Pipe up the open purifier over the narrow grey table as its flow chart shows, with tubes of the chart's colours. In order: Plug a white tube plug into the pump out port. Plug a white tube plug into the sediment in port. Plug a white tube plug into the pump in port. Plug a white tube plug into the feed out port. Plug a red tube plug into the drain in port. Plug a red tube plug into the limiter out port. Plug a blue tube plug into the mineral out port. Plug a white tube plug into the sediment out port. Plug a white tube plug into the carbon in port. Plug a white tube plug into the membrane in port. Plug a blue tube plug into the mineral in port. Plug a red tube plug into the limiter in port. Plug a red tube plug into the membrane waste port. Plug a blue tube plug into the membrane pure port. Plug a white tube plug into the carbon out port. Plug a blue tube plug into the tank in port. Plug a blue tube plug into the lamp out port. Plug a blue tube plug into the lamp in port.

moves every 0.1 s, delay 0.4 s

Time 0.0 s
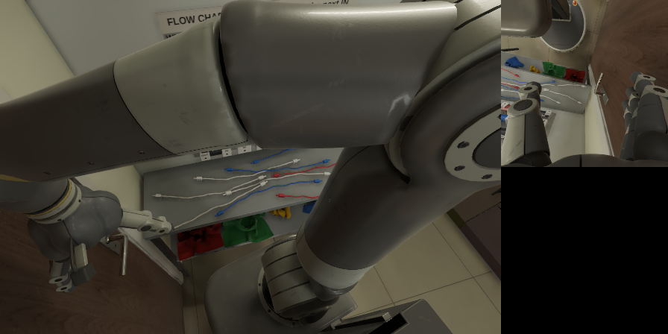C554 R431615287500600500410500457152t500408676i530590678m500590678r470590678e527522281 E474554

hold
R500497500
R500490500e500491500
R500482500e500482500
R500478500e500478500
R500478500e500479500
R500481500e500480500
R501489500e499484500
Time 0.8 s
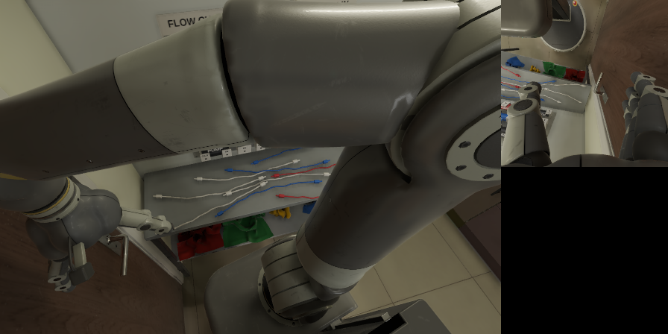C554 R431614287500600500410500457152t500408676i530590678m500590678r470590678e527523281 E474554

hold
R500500500
hold
hold
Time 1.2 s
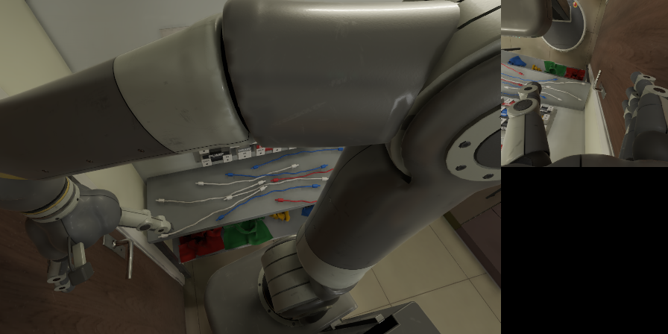C554 R431614287500600500410500457152t500408676i530590678m500590678r470590678e527523281 E474554

hold
B500500499
B500500496
B500500490
B500500484
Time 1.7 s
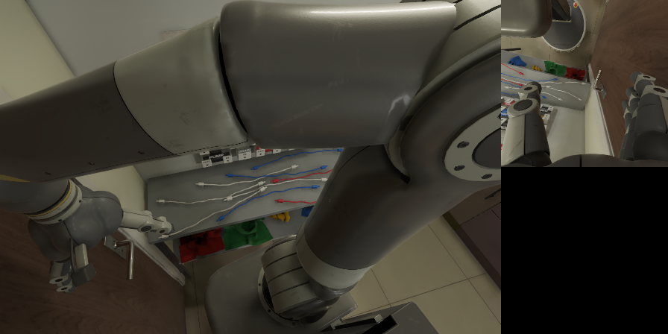C554 R431615287500600500410500457152t500408676i530590678m500590678r470590678e527522281 E474554

B500500479
B500500475
B500500470
R500500501 B500500465
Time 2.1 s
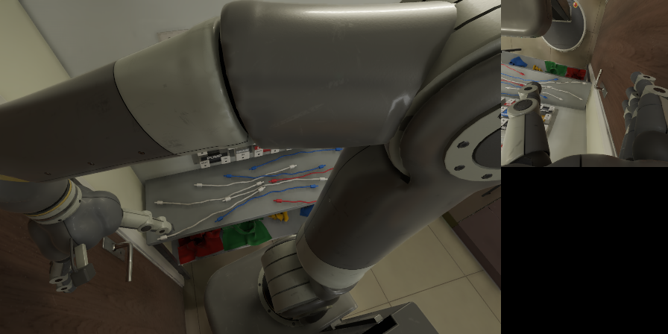C554 R431615287500600500410500457152t500408676i530590678m500590678r470590678e527522281 E474554

B500500459
B500500455
B500500451
B500500447
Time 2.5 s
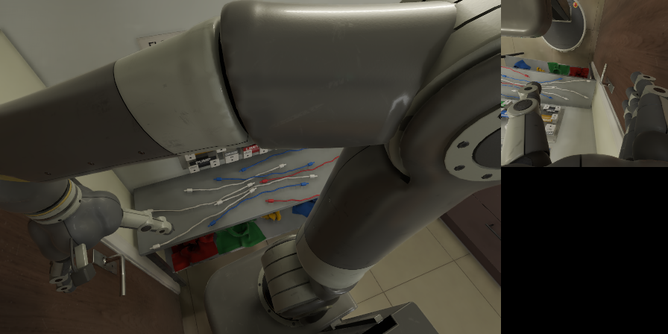C554 R431615287500600500410500457152t500408676i530590678m500590678r470590678e526522281 E474554

B500500443
B500500439
B500500435
B500500432
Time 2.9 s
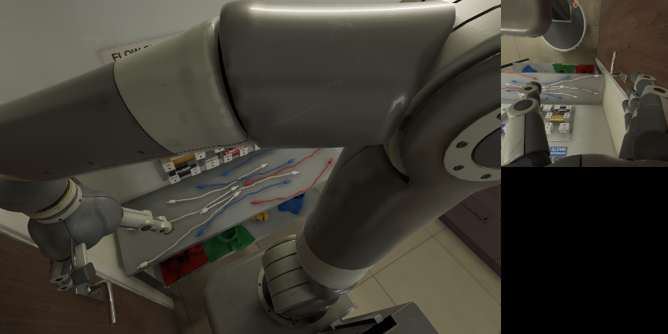C554 R431615287500600500410500457152t500408676i530590678m500590678r470590678e526522281 E474554

B500500429
B500500426
B500500424
R501500501 B500500422
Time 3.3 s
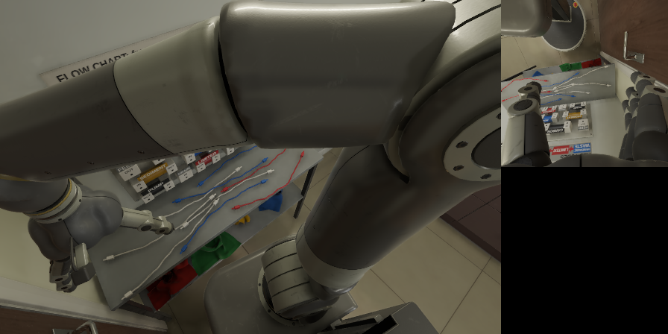C554 R431615287500600500410500457152t500408676i530590678m500590678r470590678e526522281 E474554

B500500420
B500500418
R500499500 B500500417
B500500416
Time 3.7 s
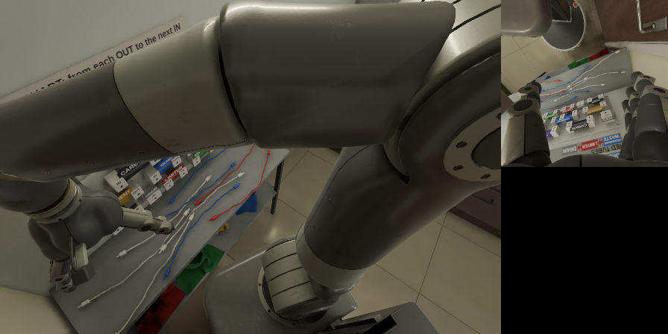C554 R431615287500600500410500457152t500408676i530590678m500590678r470590678e526521281 E474554

B500500416
B500500415
B500500416
B500500416
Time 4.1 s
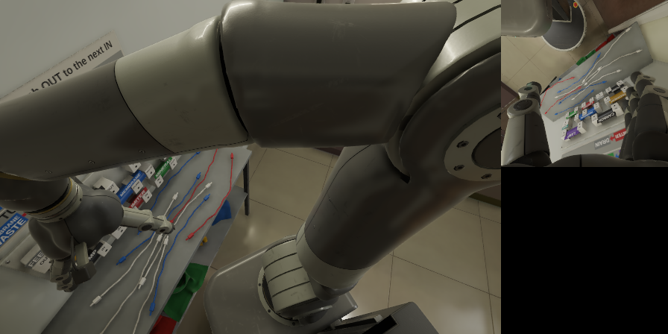C554 R431615287500600500410500457152t500408676i530590678m500590678r470590678e526522281 E474554

B500500417
B500500418
B500500420
B500500422
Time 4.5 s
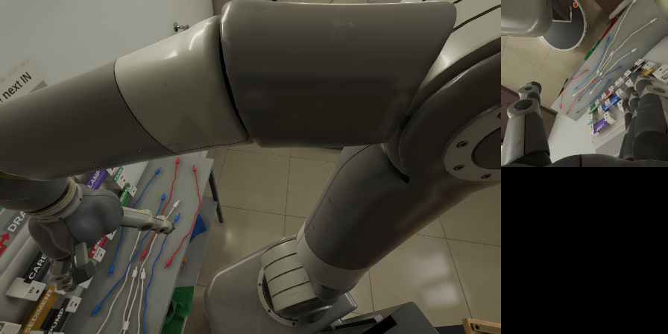C554 R431615287500600500410500457152t500408676i530590678m500590678r470590678e527522281 E474554

B500500424
B500500426
B500500429
B500500432
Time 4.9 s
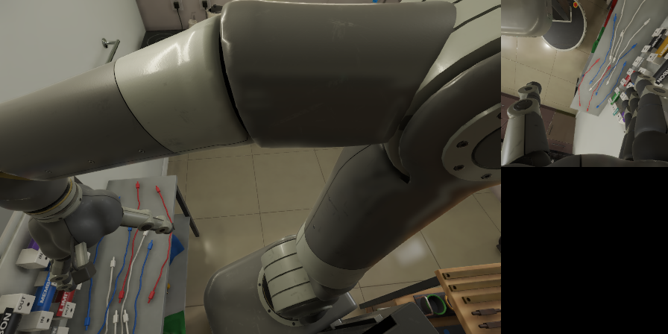C554 R431615287500600500410500457152t500408676i530590678m500590678r470590678e526522281 E474554

B500500435
B500500439
B500500443
R500500499 B500500447
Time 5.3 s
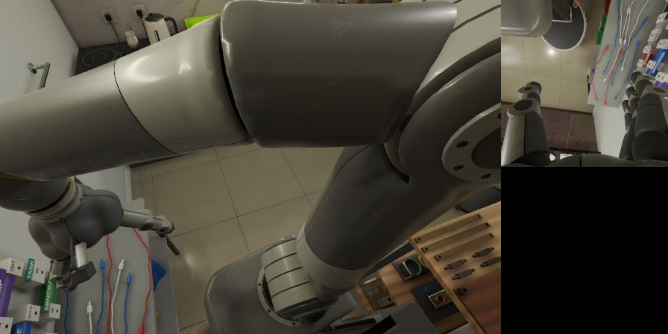C554 R431615287500600500410500457152t500408676i530590678m500590678r470590678e526522281 E474554

B500500451
B500500456
B500500460
B500500465
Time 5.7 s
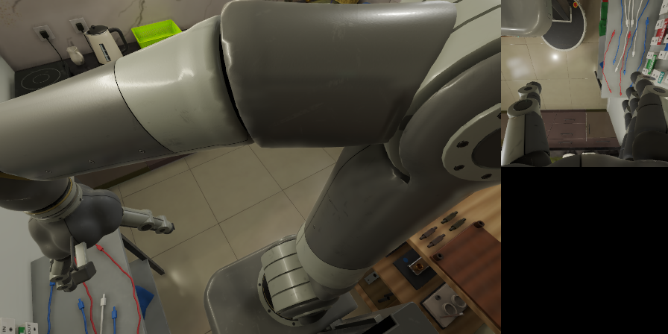C554 R431615287500600500410500457152t500408676i530590678m500590678r470590678e526522281 E474554

B500500470
B500500475
B500500480
B500500485
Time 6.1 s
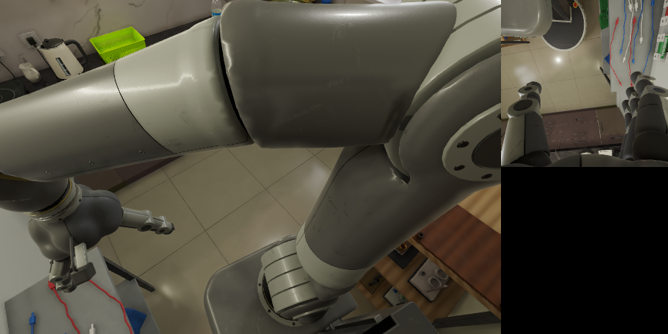C554 R431615287500600500410500457152t500408676i530590678m500590678r470590678e527522281 E474554

R500500499 B500500491
B500500496
B505500499
B515500500
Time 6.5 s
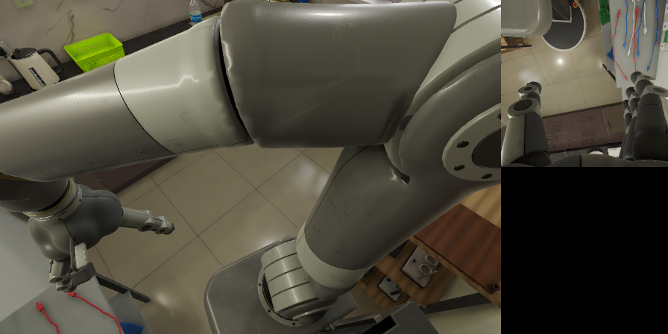C554 R431615287500600500410500457152t500408676i530590678m500590678r470590678e527522281 E474554

B527500500
B538500500
B548500501
B555500501
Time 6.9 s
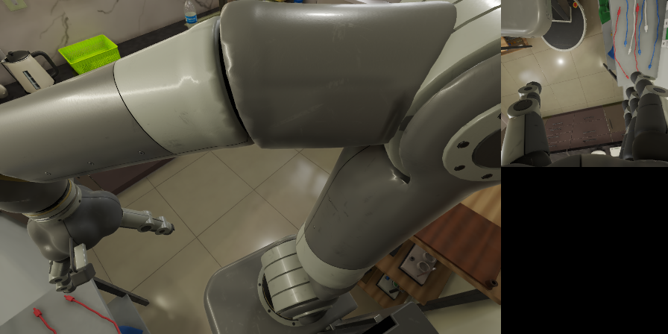C554 R431615287500600500410500457152t500408676i530590678m500590678r470590678e527522281 E474554

B560500500
B563500500
B563500500
B560500500
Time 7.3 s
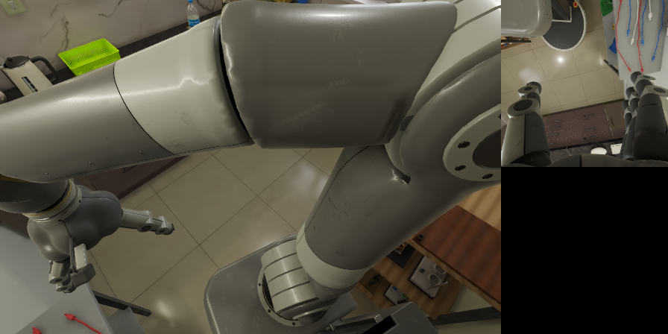C554 R431615287500600500410500457152t500408676i530590678m500590678r470590678e527522281 E474554

B556500500
B549500500
B541500500
B530500500
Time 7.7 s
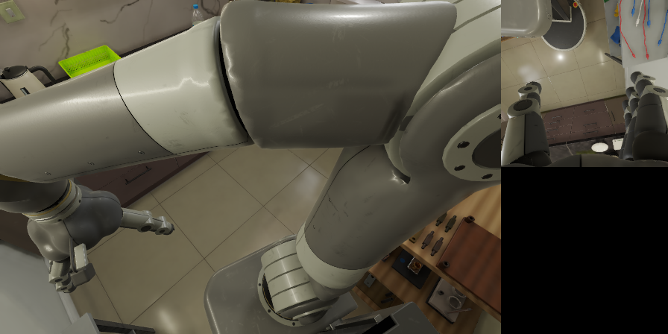C554 R431615287500600500410500457152t500408676i530590678m500590678r470590678e528522277 E474554

B518500500
B507500500
B501500504
B499500510
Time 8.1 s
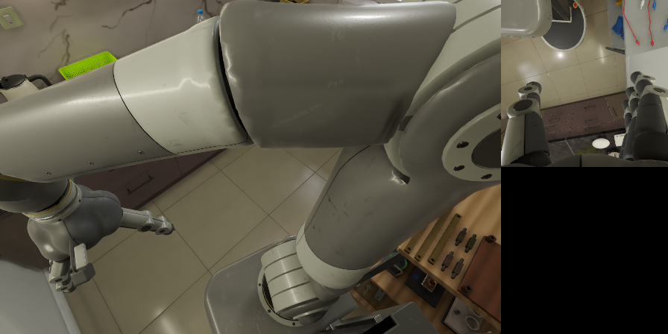C554 R431615287500600499410500457152t500408676i530590678m500590678r470590678e528522279 E474554

B500500518
B501500524
B501500531
B501500537
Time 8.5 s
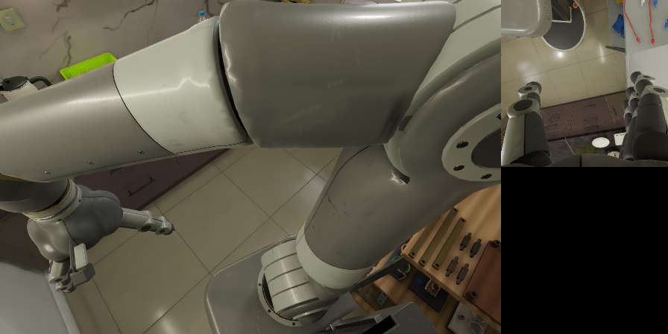C554 R431615287500600500410500457152t500408676i530590678m500590678r470590678e527522281 E474554

R500500499 B501500543
B501500548
B501500554
B501500559
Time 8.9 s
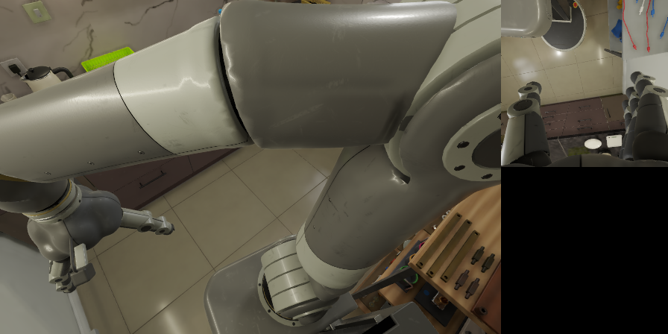C554 R431615287500600500410500457152t500408676i530590678m500590678r470590678e527522281 E474554

B501500563
R500500499 B502500567
B502500571
B502500575
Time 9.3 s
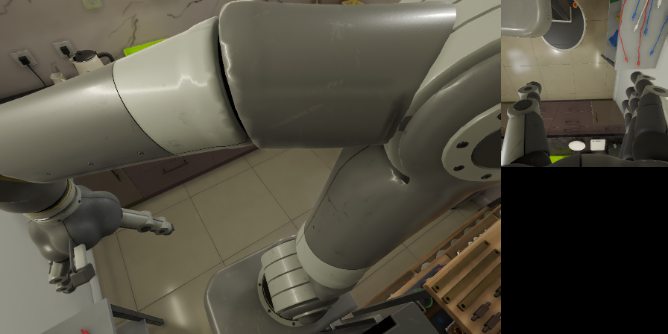C554 R431615287500600500410500457152t500408676i530590678m500590678r470590678e527522281 E474554

B502500577
B502500580
B501500581
B501500582
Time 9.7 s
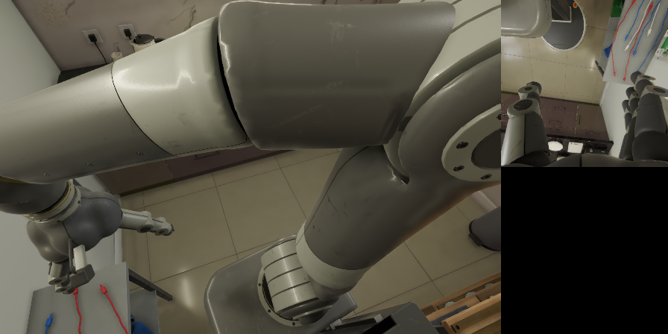C554 R431615286500600500410500457152t500408676i530590678m500590678r470590678e527521280 E474554

B502500582
B502500583
B502500582
B502500581
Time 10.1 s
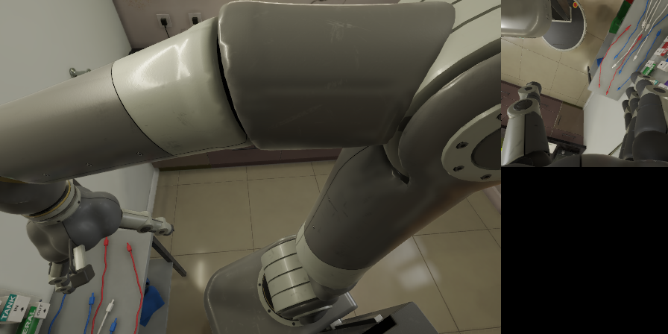C554 R431615286500600500410500457152t500408676i530590678m500590678r470590678e527521281 E474554

B502500579
B502500577
B502500573
B502500570
